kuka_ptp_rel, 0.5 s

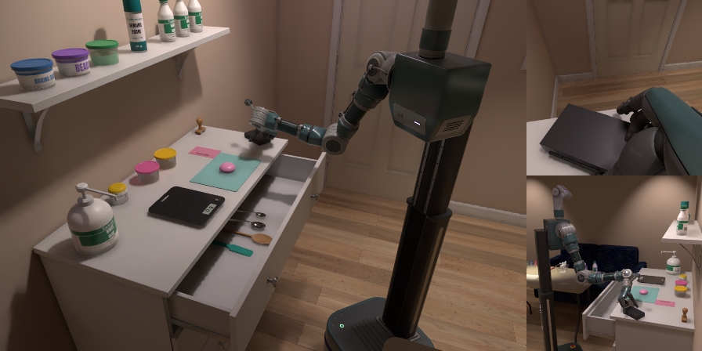R joints 8 23 42 80 -36 -93 126, 283 -679 977, 16 -52 -84, -96 -28 -2, 67, tips 15 -9 124, 15 102 125, 6 43 74, -10 40 66, -21 39 59. Torso joints 894. Camera 909 805 1727, -34 -79 -51, -92 40 0

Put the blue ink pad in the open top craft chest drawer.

PTP_REL {A1 0.00, A2 -0.17, A3 -0.01, A4 -0.79, A5 -0.09, A6 0.71, A7 0.56}
GRIP(60.1)
SET_thumb({thumb_x -0.1, thumb_y 5.7, thumb_z 1.2})
SET_index({index_x 0.0, index_y -7.1, index_z 1.2})
